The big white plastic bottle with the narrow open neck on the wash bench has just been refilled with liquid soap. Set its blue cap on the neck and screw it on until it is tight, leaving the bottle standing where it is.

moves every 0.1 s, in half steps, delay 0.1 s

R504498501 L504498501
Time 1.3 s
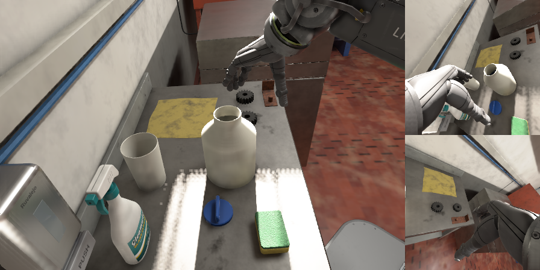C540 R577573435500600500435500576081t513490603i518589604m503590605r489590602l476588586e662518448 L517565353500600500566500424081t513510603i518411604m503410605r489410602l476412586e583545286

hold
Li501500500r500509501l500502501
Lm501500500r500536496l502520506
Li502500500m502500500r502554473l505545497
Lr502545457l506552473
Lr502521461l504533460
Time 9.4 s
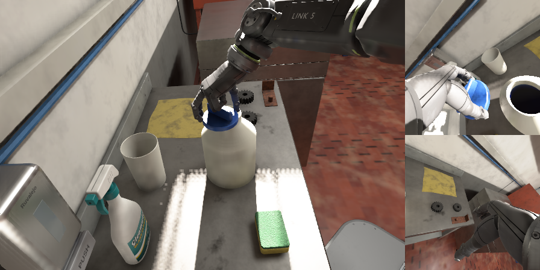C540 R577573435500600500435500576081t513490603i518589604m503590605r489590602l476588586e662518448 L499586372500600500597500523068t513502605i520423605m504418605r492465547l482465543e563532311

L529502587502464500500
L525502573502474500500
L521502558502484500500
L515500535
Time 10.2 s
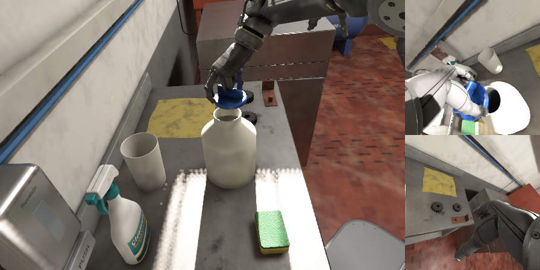C540 R577573435500600500435500576081t513490603i518589604m503590605r489590602l476588586e662518447 L504587389500600500590500544063t513498605i520426606m505419605r491464547l482465543e561524334

hold
L499514506
L496532514
L493544519e470518522
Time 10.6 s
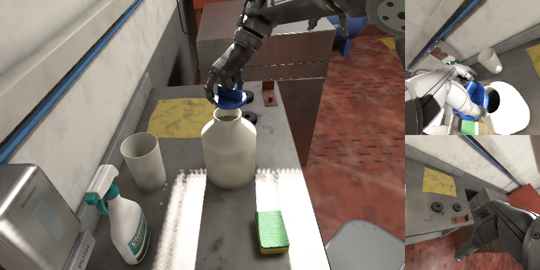C540 R577573435500600500435500576081t513490603i518589604m503590605r489590602l476588586e662518447 L504588390500600500590500544063t512498605i520426606m505419605r491464547l482465543e561524335

L493544519e463526515
L496540514e466526509
L499534508
L502526502
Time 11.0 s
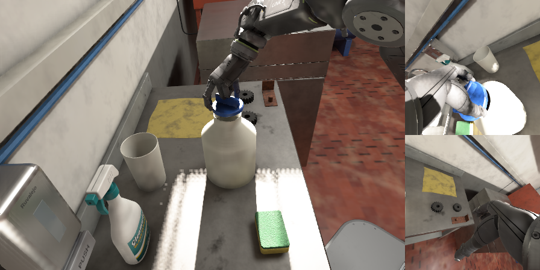C540 R577573435500600500435500576081t513490603i518589604m503590605r489590602l476588586e662518447 L502595393500600500590500544063t512498605i520426606m505419605r491464547l482465543e556527337

L502518500
L502512500
hold
hold
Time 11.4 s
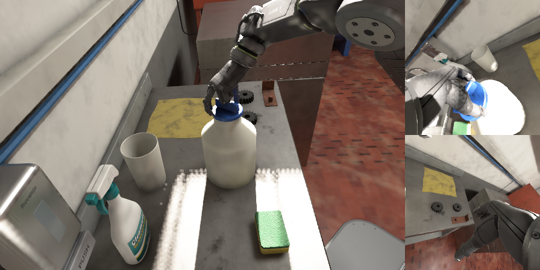C540 R577573435500600500435500576081t513490603i518589604m503590605r489590602l476588586e662518447 L502599393500600500590500544063t513498605i520426606m505419605r491464547l482465543e554529338

L504500499
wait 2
Lt500483500i499506500m501512500
Lt500501500i500501500m500501500
Li500499500m500499500
Lt500501500i500498500m500498500
Lt500501500i500498500m500498500
Lt500502500i500497500m500498500
L507498493t500508499i499492500m500494500r500501503l500500502
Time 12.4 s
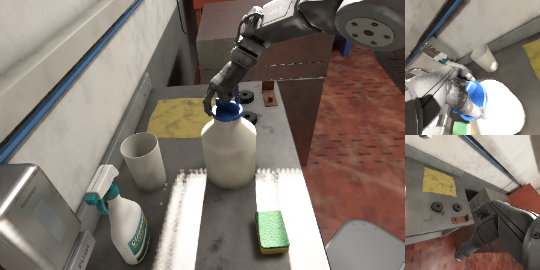C540 R577573435500600500435500576081t513490603i518589604m503590605r489590602l476588586e662518447 L502599393500600500590500544069t513502605i520424606m505416605r491464547l482465543e554529338

L510498485i499491500l500501503
L513500480t500506499i500493499r500501506l501502505
L516504478i500495498r500501504
Lr500500503l500500502
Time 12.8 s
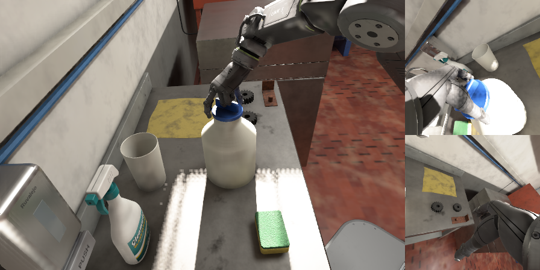C540 R577573435500600500435500576081t513490603i518589604m503590605r489590602l476588586e662518447 L503599391500600500590500544081t513509604i520415606m505411605r491465550l482466546e554529336

Lr500500502l500500501
Li500496499l500500501
Lr500500502
L504498499i500496499l501500501
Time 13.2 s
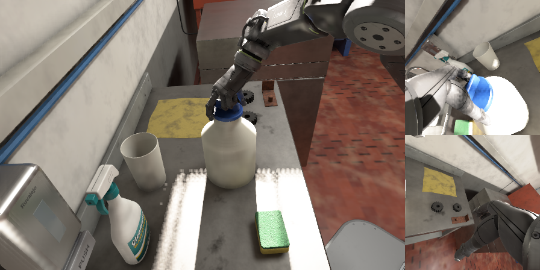C540 R577573435500600500435500576081t513490603i518589604m503590605r489590602l476588586e662518447 L504600390500600500590500544081t513510603i520413605m505411605r491466554l482467548e555529335

Li500498499
Lt500491501i500504501m500505500r500501501l500500501
Li500508501l500500501
L504498499i500508501m500505500
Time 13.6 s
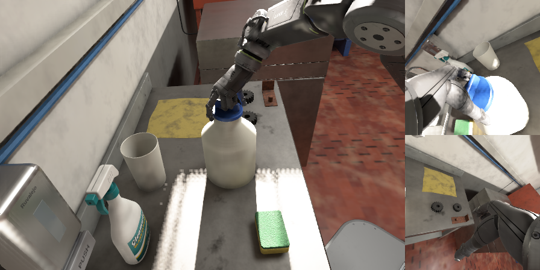C540 R577573435500600500435500576081t513490603i518589604m503590605r489590602l476588586e662518447 L504600389500600500590500544081t513508604i520411604m505411605r491466555l482467550e555529334

Lt500499500i500501500m500505500
Lm500505500
Lt500497501i500503501m500501500
Lt500484502i500510502m500505501r500500499l500500499
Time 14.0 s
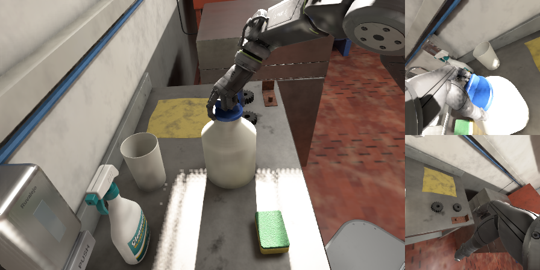C540 R577573435500600500435500576081t513490603i518589604m503590605r489590602l476588586e662518447 L504600389500600500590500544076t513504604i520415605m505417605r491467556l482467550e555529334

Lt500470500i499517502m500512500r500500497l501500498
Lt501462496i499521501m500518499
L502498498t501463496l501500498
Lr500500498l501500498
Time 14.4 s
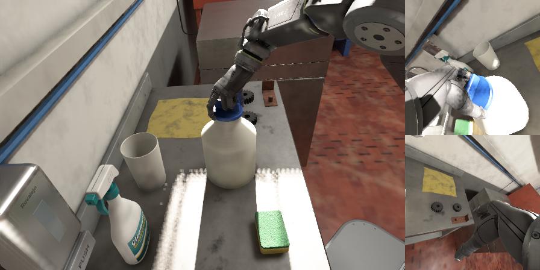C540 R577573435500600500435500576081t513490603i518589604m503590605r489590602l476588586e662518447 L504600389500600500590500544072t513501605i521417605m505417605r491467554l482467549e555529334

Li498520501r500500498
Lr500500498l500500498
hold
L504498499500504500500r500500498l500500498
L504498499500524500500
L502498498500552500500r500499498l500499498
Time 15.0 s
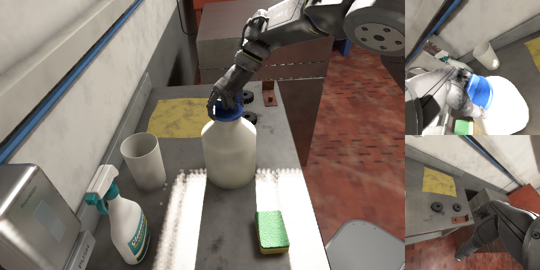C540 R577573435500600500435500576081t513490603i518589604m503590605r489590602l476588586e662518447 L504600389500600500591500543071t513501605i521417605m505418605r492467550l482467545e555529334

L502498498500582500500
L502498498500606500500e492558392
L503498496500620500500t502464496i497520501r500499499l500499499
L502498498500626500500
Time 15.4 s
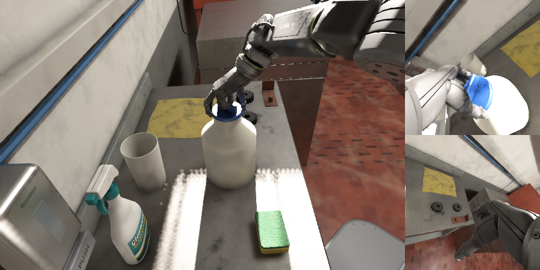C540 R577573435500600500435500576081t513490603i518589604m503590605r489590602l476588586e662518447 L504600389501600500600499498071t513501605i521417605m505418605r492466549l482466544e554534322

L504498499500626500500
L502500500502626502500
L502500500502626502500r500499499
L502500500502628500500
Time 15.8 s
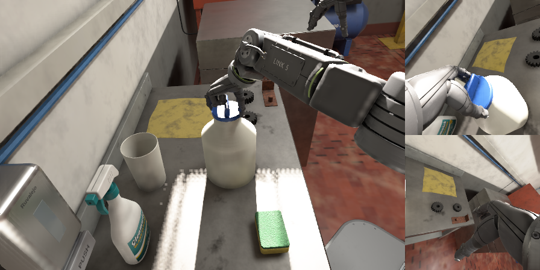C540 R577573435500600500435500576081t513490603i518589604m503590605r489590602l476588586e662518448 L504600389501600499574499433071t514501605i520417605m505417605r492465548l482465543e551551305

L504498501502628500500
L502500500502628500500
L502498498502628500500
L504498501502626500500
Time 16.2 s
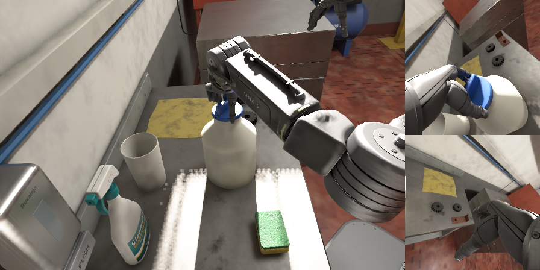C540 R577573435500600500435500576081t513490603i518589604m503590605r489590602l476588586e662518448 L504600389500600499511499401071t514501605i520417605m504417605r492464547l482465543e545567304

L504498503502614500500t500465497m501518499
L504498503502594500500
L504498503502562500500
hold
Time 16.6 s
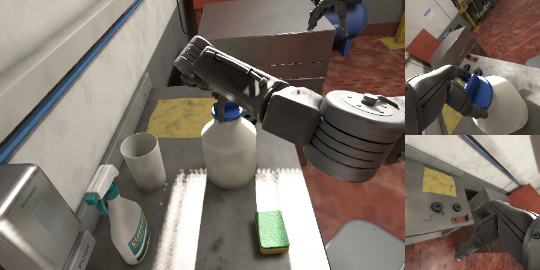C540 R577573435500600500435500576081t513490603i518589604m503590605r489590602l476588586e662518448 L504600389500600500452500412071t512501604i520417605m505417605r492464547l482465543e540561314

L504498501500512500500
hold
hold
hold
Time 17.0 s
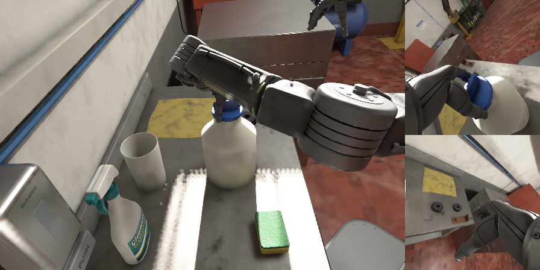C540 R577573435500600500435500576081t513490603i518589604m503590605r489590602l476588586e662518448 L504599389500600500444500417071t512501604i520417605m505418605r492464547l482465543e539559318

L504500501t500481500i499510501m501509500
L504504503t500499500i500499500m500500501
Lt500501500m500499500
Lt500501500i500498500m500498500
Lt500501500i500498500m500498499
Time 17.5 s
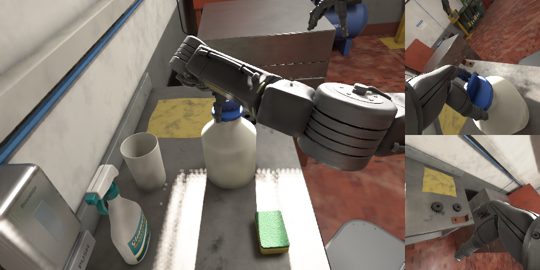C540 R577573435500600500435500576081t513490603i518589604m503590605r489590602l476588586e662518448 L504600389500600500444500417075t512504604i520416605m505417606r492464547l482465543e539559318

L504498501t500500501i500497500m500497500
L504490501t500505499i500496499m500495500r500500501l500500502
L504482499t500506498r500502505l500501503
L504474499t501505499l500502505e505478509
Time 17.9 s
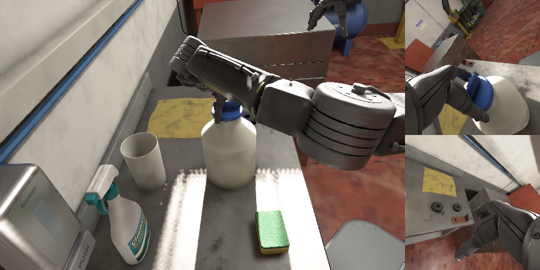C540 R577573435500600500435500576081t513490603i518589604m503590605r489590602l476588586e662518448 L504600390500600500444500417081t512507604i520412605m505413605r492464547l482465543e539559318

L504472499500496500500t500502500r500501503e509470507
L504478501500472500500r500500502l500500502e516478486
L504486499500444500500r500500502l501500501e522494461
L505494497500410500500l501500501
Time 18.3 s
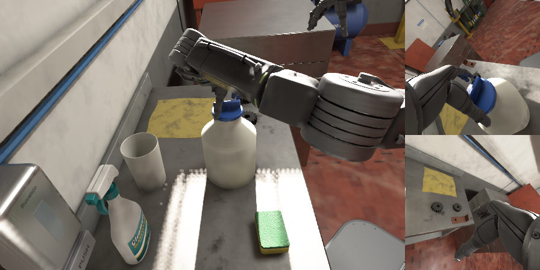C540 R577573435500600500435500576081t513490603i518589604m503590605r489590602l476588586e662518448 L504596390500600500447500415081t512512603i520411604m505411605r492466552l481467548e541556318

L503496496500386502500r500500502
L504498499502372502500r500500502l500500502e558464442
L506496503502366502500
L506496501502364500500e592354518
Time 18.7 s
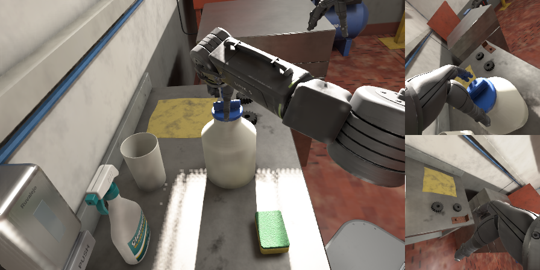C540 R577573434500600500435500576081t513490603i518589604m503590605r489590602l476588586e662518448 L504596389500600499502499400081t512511603i520411604m505411605r492466555l482467549e547555308

L506496499502364500500e597336564
L506496499502364500500e589350595
L506496501502364502500e565388605
L504498503502364502500e529432598
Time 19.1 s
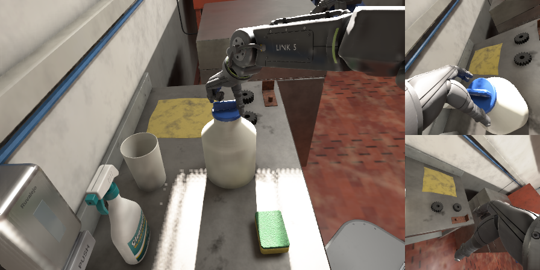C540 R577573435500600500435500576081t513490603i518589604m503590605r489590602l476588586e662518448 L504596389501600499565499424081t512511603i520411604m505411605r492466555l482467550e562531314

L502498502501366504500e495470584
L500498502501378504500e472496566
L500498502501398504500e458512550
L502506500501432504500e459520530
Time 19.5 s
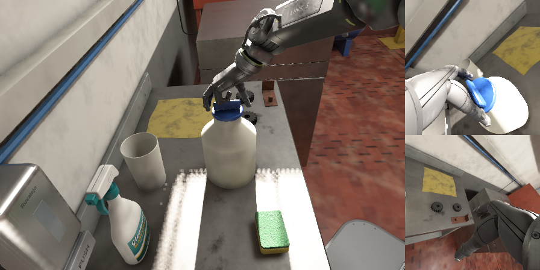C540 R577573435500600500435500576081t513490603i518589604m503590605r489590602l476588586e662518447 L505596389502600499599498489081t512511603i520411604m505411605r492466555l482467550e564523328

L504518499
L504522499e472522500
L504516499e477520494
hold
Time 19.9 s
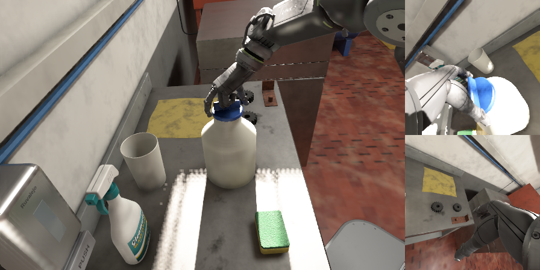C540 R577573435500600500435500576081t513490603i518589604m503590605r489590602l476588586e662518447 L504598389500600500596500527081t512511603i520411604m505411605r492466555l482467550e559526332

L502504500
hold
hold
hold
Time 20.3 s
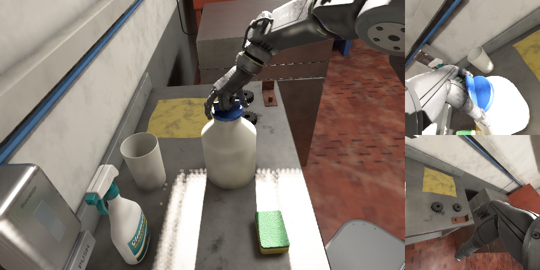C540 R577573435500600500435500576081t513490603i518589604m503590605r489590602l476588586e662518447 L504600389500600500596500527081t512511603i520411604m505411605r492466555l482467550e557528331

hold
Lt500495502i500510502m500505500e494508497
L504496501
Le485516492
Lt500494500i499500500m501505500
